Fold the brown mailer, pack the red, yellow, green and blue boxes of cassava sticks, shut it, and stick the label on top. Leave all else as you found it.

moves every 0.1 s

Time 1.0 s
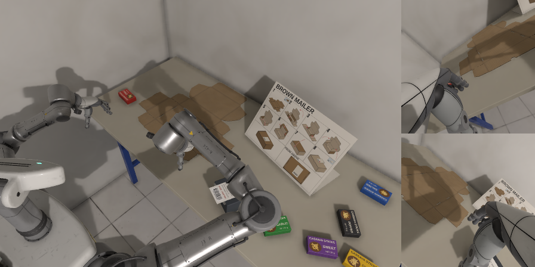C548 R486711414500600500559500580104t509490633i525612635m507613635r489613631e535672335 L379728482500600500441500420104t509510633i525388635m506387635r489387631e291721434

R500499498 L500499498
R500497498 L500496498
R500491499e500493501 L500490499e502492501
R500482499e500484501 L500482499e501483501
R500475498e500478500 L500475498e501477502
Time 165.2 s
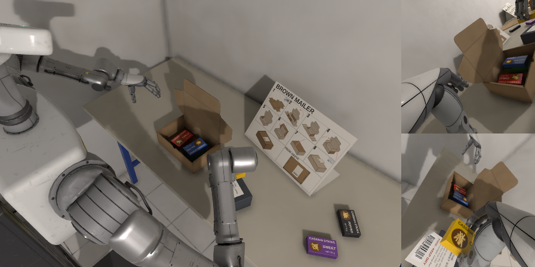C548 R521719404513599504464501593052t513515634i525583635m507584635r489584631e513698298 L432718507526597503404526487104t509510633i525388635m506387636r488387632e317643478

R467503544501485500500t500521497e504503548
R467502544501485501500t500521497e502501548
R467502545501486501500t500521497
R467503545501486500500t500521497
R468503545501487500500t500521497
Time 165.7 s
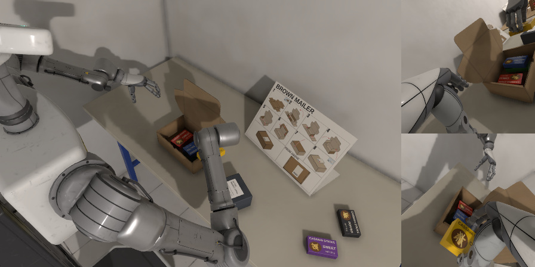C548 R504721428512599508441501580052t513515634i525583635m507584635r489584631e514699323 L432718507526597503404526487104t509510633i525388635m506387636r488387632e317643478

R468502545501488500500t500521497
R468502544501493500500t500521497
R467503544t500521497e481500547
R467503544t500521497e477499546
R467502545t500521497e479495545
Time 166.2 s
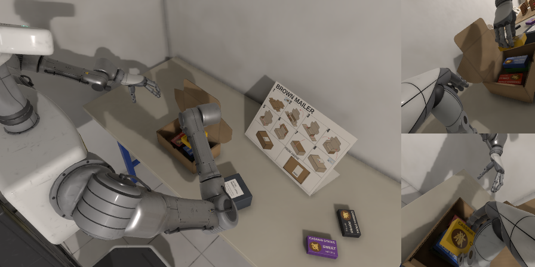C548 R487723452511599508432501573052t513515634i525583635m507584635r489584631e508697348 L432718507526597503404526487104t509510633i525388635m506387636r488387632e317643478

R467505545t500521497e490484543
R469511543t500521496e497477540
R476524535t500521496e492485531
R483536524t500521497
R490540511t500521497
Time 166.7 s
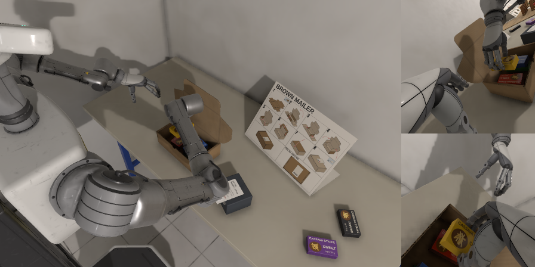C548 R473731472511599508432502573052t513515634i525583635m507584635r489584631e502691366 L432718507526597503404526487104t509510633i525388635m506387636r488387632e317643478

R496537503t500521497
R500531498t500521497
R501523498t500521497
R501512498t500521497
Rt500521497
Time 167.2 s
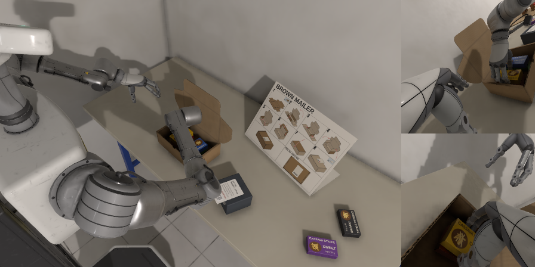C548 R472748474511599509432500573052t513515634i525583635m507584635r489584631e497694366 L432718507526597503404526487104t509510633i525388635m506387636r488387632e317643478

Rt499521497
Rt499521497
Rt499521496
Rt499521496
R501499498t499521496
R501499497t499521497
Rt499521497
